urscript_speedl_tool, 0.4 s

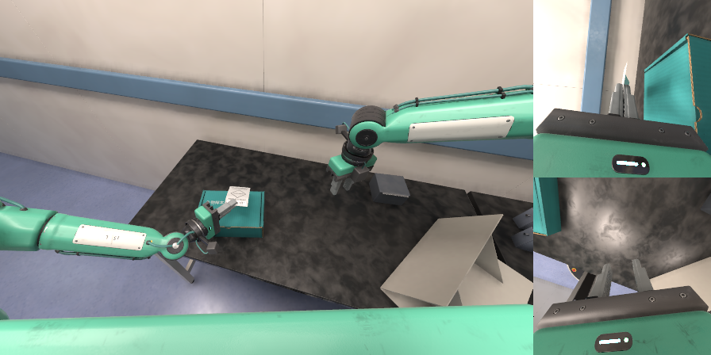R 218 458 359, 0 100 -1, 93 0 36, 35. L -111 550 364, 67 13 73, -8 99 -10, 0. Base. Head -1 49. Camera 729, 0 75 66, 100 0 0

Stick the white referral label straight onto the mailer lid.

speedl(in_tool([0.000, 0.001, 0.000, 0.00, 0.00, 0.00]), a=5) # right
rq_move(174) # right
speedl(in_tool([0.001, 0.000, 0.001, 0.00, 0.00, 0.00]), a=5) # left
rq_move(255) # left
set_base([0.000, 0.005, 0.071])
set_head([0.00, 0.00])
